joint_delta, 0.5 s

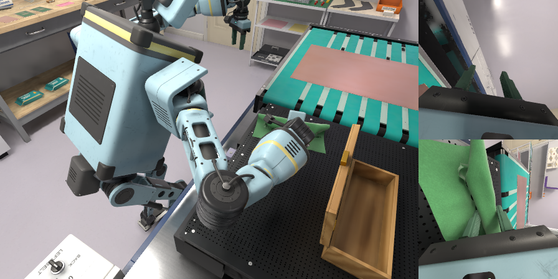R joints 129 125 -104 131 113 -37 52, 372 -452 34, 74 40 -54, 47 26 84, 36. L joints 130 1 -84 49 -87 102 -147, 622 26 110, 0 1 -100, 27 96 2, 56. Torso joints 362. Base. Camera -303 -719 594, 51 51 -69, 72 -70 1

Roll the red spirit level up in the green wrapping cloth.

R506533512500527469469511 L500500500500500500500500 B500500500
